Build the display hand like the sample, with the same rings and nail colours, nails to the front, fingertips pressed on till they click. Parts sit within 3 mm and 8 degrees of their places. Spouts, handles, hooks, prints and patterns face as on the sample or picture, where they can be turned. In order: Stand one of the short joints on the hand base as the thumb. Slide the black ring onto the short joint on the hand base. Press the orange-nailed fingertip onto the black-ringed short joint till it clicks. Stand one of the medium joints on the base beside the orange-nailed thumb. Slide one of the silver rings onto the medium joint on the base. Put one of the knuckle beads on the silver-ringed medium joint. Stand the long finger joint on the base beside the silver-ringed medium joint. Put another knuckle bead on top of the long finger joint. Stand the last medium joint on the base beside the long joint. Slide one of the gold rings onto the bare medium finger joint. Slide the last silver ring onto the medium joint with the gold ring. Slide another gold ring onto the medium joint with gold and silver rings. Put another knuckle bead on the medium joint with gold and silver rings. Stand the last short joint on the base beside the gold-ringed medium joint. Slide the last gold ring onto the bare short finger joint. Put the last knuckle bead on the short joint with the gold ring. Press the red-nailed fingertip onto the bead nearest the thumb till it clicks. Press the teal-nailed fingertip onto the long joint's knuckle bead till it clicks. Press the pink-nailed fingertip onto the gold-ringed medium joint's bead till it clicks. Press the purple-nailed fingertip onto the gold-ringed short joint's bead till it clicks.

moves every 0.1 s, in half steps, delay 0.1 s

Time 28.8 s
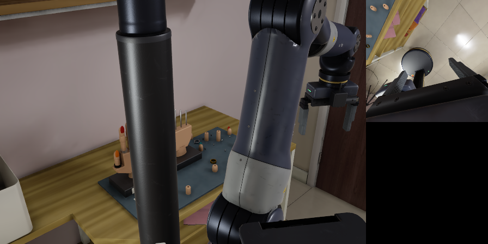C527 R589610444500600499599500512110e539523382

hold
B501498502
B504491508
B509483515
B514474523
B518466530
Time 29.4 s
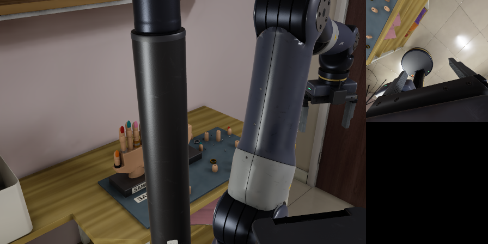C527 R590610449500600500599500515110e542523384

B521460536
R502500501 B525454542
B528449547
B530445551
B531442553
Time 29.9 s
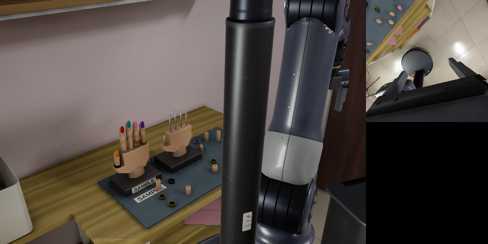C527 R597610475500600499595500530110e557523402

B533441554
B534440555
B533441554
B531443552
B529447549
